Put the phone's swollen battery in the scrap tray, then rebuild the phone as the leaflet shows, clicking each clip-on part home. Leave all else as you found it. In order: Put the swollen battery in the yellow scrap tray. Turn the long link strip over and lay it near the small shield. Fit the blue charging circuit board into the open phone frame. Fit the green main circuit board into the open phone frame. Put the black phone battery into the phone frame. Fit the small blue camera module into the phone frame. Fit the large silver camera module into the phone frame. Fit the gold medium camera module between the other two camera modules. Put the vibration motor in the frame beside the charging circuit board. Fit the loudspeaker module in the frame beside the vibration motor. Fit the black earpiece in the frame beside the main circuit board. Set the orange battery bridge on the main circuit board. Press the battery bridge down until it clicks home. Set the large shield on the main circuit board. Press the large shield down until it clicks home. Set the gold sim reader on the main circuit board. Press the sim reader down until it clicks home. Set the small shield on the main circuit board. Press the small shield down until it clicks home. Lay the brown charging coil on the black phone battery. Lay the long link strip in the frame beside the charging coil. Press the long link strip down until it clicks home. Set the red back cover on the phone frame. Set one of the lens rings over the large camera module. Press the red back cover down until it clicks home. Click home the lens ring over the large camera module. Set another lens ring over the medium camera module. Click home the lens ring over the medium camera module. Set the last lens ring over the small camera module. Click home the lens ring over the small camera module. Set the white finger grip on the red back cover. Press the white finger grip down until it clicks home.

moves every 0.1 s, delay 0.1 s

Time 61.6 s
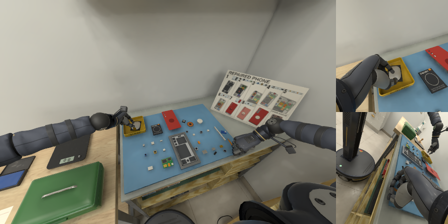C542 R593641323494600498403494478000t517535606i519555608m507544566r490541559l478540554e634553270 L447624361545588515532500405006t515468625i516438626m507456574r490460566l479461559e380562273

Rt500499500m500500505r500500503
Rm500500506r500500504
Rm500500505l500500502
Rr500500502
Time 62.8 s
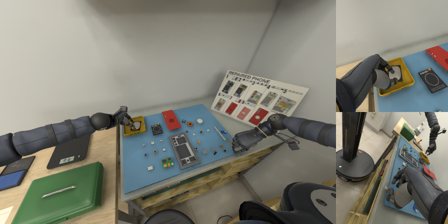C542 R592635325494600498403494478005t517532606i518562608m507544574r490540566l479540559e634552268 L447624361545588515532500405006t515468625i516438626m507456574r490460566l479461559e380562273

R499495503
hold
hold
hold
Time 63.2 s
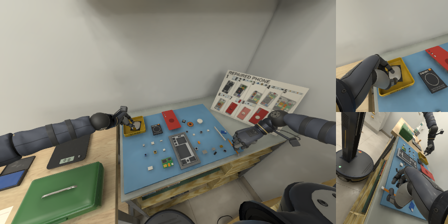C542 R592633326494600498403494478005t517532606i518562608m507544574r490540566l479539559e634552268 L447624361545588515532500405006t515468625i516438626m507456574r490460566l479461559e380562273

Rt501499502i500501502
Rt501492509i498509510
Rt501477517i497526517
Rt498463515i498536513
Rt498467508i500531505
Rt498478501i501519499
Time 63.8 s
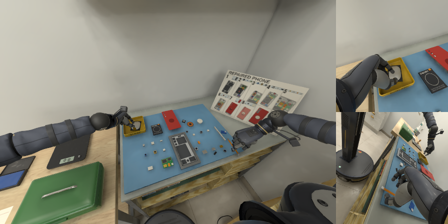C542 R592633326494600498403494478029t518518620i515580623m507544574r490540566l479539559e634552268 L447624361545588515532500405006t515468625i516438626m507456574r490460566l479461559e380562273

Rt498490498
Ri500502499
hold
Rt500499500
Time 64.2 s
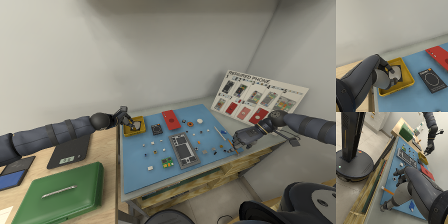C542 R592633326494600498403494478070t515489623i516604624m507544574r490540566l479539559e634552268 L447624361545588515532500405006t515468625i516438626m507456574r490460566l479461559e380562273

Rt500511502i499496501
R500499500501500500500t500518501i499489500
R500499499502500500500t500515501i500490500
R500499499504501501500t500511500i500493499
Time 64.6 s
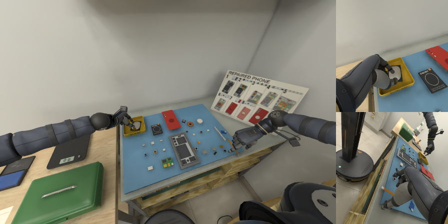C542 R592633326494600499403494478057t515498625i515597626m507544574r490540566l479539559e634552268 L447624361545588515532500405006t515468625i516438626m507456574r490460566l479461559e380562273

R500499498505501501500t500513500i500492499
R501498498506500501500t500514500i500489500e503498488
R501497497507500502500t500511500i500488500
R500497497509501502500t500509500i500488500
